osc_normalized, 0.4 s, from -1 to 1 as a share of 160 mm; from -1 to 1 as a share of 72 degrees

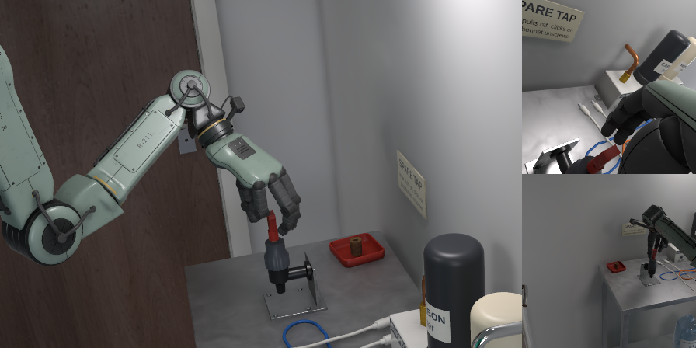R 479 173 180, 7 3 -100, 67 -74 3, 61, tips 19 17 148, 31 96 150, 8 97 149, -13 50 76. Camera 467 -1143 821, 1 92 -39, 99 -6 -12

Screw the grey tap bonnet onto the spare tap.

[-0.246, -0.099, 0.374, 0.063, -0.154, 0.019, -0.63, -0.002, -0.087, 0.001, 0.002, 0.091, 0.001, 0.000, 0.089, 0.001, 0.000, -0.004, 0.008]
